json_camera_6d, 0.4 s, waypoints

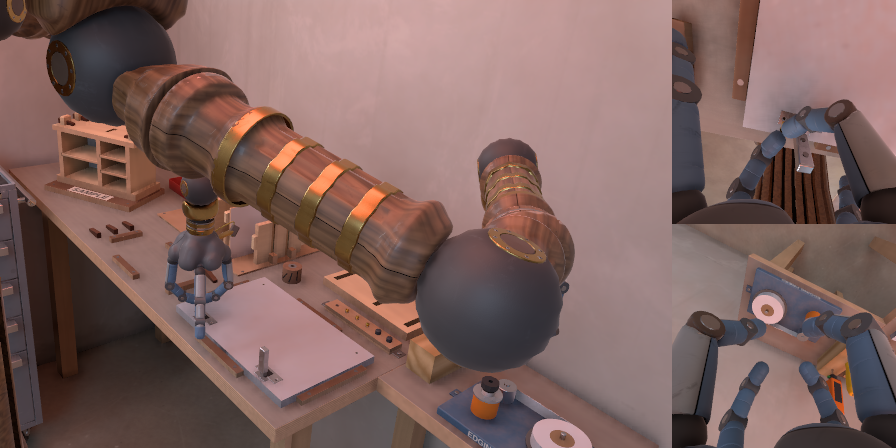R 289 164 999, 20 85 49, -33 -41 85, 65, tips 0 -43 179, 43 0 179, 0 43 179, -43 0 179. L -308 177 1428, -10 91 41, 97 1 22, 2, tips 0 10 163, 133 0 168, 0 -11 163, -134 0 167. Base. Camera 822, 10 -91 -41
{"right": {"position": [0.289, 0.164, 0.999], "rotation": [-0.922, 0.330, -0.202, -0.333, -0.410, 0.849], "gripper": 0.065, "thumb": [0.000, -0.043, 0.179], "index": [0.043, 0.000, 0.179], "middle": [0.000, 0.043, 0.179], "ring": [-0.043, 0.000, 0.179]}, "left": {"position": [-0.308, 0.177, 1.428], "rotation": [-0.198, -0.422, 0.885, 0.975, 0.008, 0.222], "gripper": 0.002, "thumb": [0.000, 0.010, 0.163], "index": [0.133, 0.000, 0.168], "middle": [0.000, -0.011, 0.163], "ring": [-0.134, 0.000, 0.167]}, "base": [0.000, 0.000, 0.000]}

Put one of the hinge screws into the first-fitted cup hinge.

{"right": {"position": [0.289, 0.164, 1.000], "rotation": [-0.924, 0.327, -0.199, -0.329, -0.415, 0.848], "gripper": 0.065, "thumb": [0.000, -0.042, 0.179], "index": [0.043, 0.000, 0.179], "middle": [0.000, 0.043, 0.179], "ring": [-0.043, 0.000, 0.179]}, "left": {"position": [-0.309, 0.183, 1.429], "rotation": [-0.200, -0.422, 0.884, 0.975, 0.006, 0.224], "gripper": 0.000, "thumb": [0.000, 0.009, 0.162], "index": [0.139, 0.000, 0.163], "middle": [0.000, -0.010, 0.162], "ring": [-0.134, 0.000, 0.167]}, "base": [0.000, 0.000, 0.000]}
